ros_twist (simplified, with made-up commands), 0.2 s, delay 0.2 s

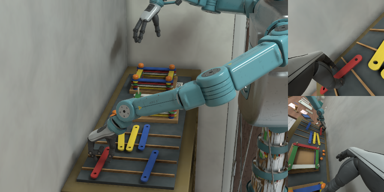R 523 -211 282, 1 0 -100, 64 77 0, 96, tips 15 -12 123, 21 106 124, 4 106 125. L 615 367 37, 0 0 -100, -100 8 0, 17, tips 15 -24 124, 15 -69 126, 6 -43 74. Base. Camera 317 1619 834, 11 -91 -41, -99 -12 -1

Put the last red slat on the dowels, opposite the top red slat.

right_twist: {linear: {x: 0.000, y: 0.000, z: 0.000}, angular: {x: 0.00, y: 0.00, z: 0.00}}
right_gripper: {position: 0.096}
right_thumb: {thumb_x: 0.000, thumb_y: 0.000, thumb_z: 0.000}
right_index: {index_x: 0.000, index_y: 0.000, index_z: 0.000}
right_middle: {middle_x: 0.000, middle_y: 0.000, middle_z: 0.000}
left_twist: {linear: {x: 0.000, y: 0.000, z: 0.000}, angular: {x: -0.01, y: -0.01, z: 0.02}}
left_gripper: {position: 0.008}
left_thumb: {thumb_x: 0.000, thumb_y: -0.005, thumb_z: 0.000}
left_index: {index_x: 0.004, index_y: 0.018, index_z: 0.000}
left_middle: {middle_x: 0.000, middle_y: 0.000, middle_z: 0.000}
cmd_vel: {linear: {x: 0.000, y: 0.000}, angular: {z: 0.00}}
